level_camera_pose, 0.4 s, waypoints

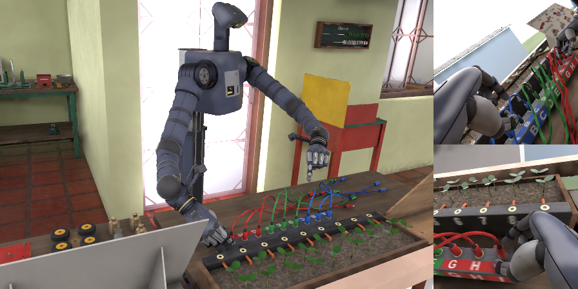R 59 558 836, 70 69 19, 29 -2 -96, 15, tips 15 25 124, 15 69 126, 6 42 72, -10 41 64, -22 40 58. L 339 467 1088, -19 78 -60, 24 62 74, 15, tips 15 -26 124, 15 -68 125, 7 -44 74, -10 -40 66, -22 -39 60. Base. Camera 611, 1 32 95, 100 -4 0
R515640459570569519529498404015t500500500i500500500m500500500r500500500l500500500 L585617522481578440524562574015t500500500i500500500m500500500r500500500l500500500 B500500500

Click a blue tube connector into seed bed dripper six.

R513636459570569519529498404015i500499500m500501502r500500501l501500501 L585615522481578440524562574015r500501500
